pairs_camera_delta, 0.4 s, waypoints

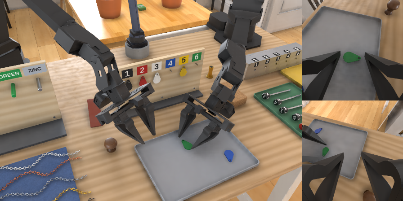R -12 83 621, 48 86 17, -67 48 -56, 35. L 100 105 708, -53 84 15, -63 -50 60, 49. Camera 558, 1 -77 -64

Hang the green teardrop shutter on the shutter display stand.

R: position x=+0 y=+0 z=+0 rotation rx=+0.0 ry=-0.1 rz=+0.0 | L: position x=+2 y=+6 z=+4 rotation rx=+0.3 ry=-0.2 rz=-0.1 grip=+1
